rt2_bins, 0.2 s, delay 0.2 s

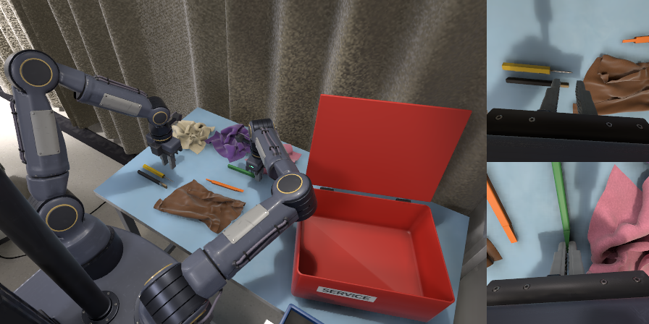R 593 -92 19, 0 0 -100, 100 1 0, 3. L 420 170 94, 0 1 -100, 1 -100 -1, 24. Base. Camera -66 -451 868, 59 38 -72, 54 -84 0

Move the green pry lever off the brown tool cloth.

0 128 128 128 128 128 128 195 128 128 128 128 128 128 199 128 128 128
